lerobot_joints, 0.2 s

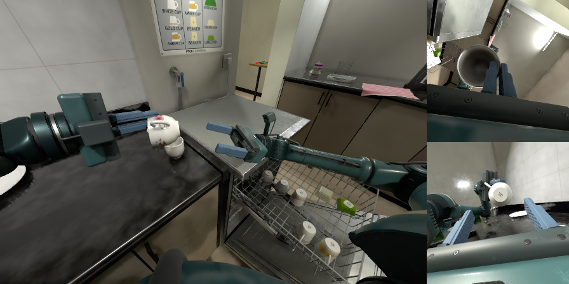R joints 52 64 -67 114 16 48 63, 393 -97 1026, 1 92 38, 100 0 -1, 88. L joints 60 54 -41 138 68 -41 127, 403 40 1088, 49 -86 -15, 27 -1 96, 6. Torso joints 283. Base. Head -14 37. Camera 114 -21 1226, 78 -19 -60, -24 -97 0
{"right_j1.pos": 52.3, "right_j2.pos": 63.6, "right_j3.pos": -66.5, "right_j4.pos": 114.5, "right_j5.pos": 15.5, "right_j6.pos": 48.1, "right_j7.pos": 63.3, "right_grip.pos": 80, "left_j1.pos": 59.9, "left_j2.pos": 53.8, "left_j3.pos": -41.3, "left_j4.pos": 137.6, "left_j5.pos": 68.4, "left_j6.pos": -40.7, "left_j7.pos": 127.1, "left_grip.pos": 5, "t1.pos": 283.4, "forward.pos": 0.0, "left.pos": 0.0, "turn_left.pos": 0.0, "pan.pos": -14.0, "tilt.pos": 36.9}

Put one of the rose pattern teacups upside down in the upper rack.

{"right_j1.pos": 52.7, "right_j2.pos": 59.0, "right_j3.pos": -66.3, "right_j4.pos": 113.4, "right_j5.pos": 15.4, "right_j6.pos": 45.2, "right_j7.pos": 62.3, "right_grip.pos": 80, "left_j1.pos": 60.7, "left_j2.pos": 47.2, "left_j3.pos": -43.6, "left_j4.pos": 136.2, "left_j5.pos": 61.7, "left_j6.pos": -43.0, "left_j7.pos": 130.0, "left_grip.pos": 4, "t1.pos": 283.5, "forward.pos": 0.0, "left.pos": 0.1, "turn_left.pos": 0.0, "pan.pos": -13.9, "tilt.pos": 36.9}
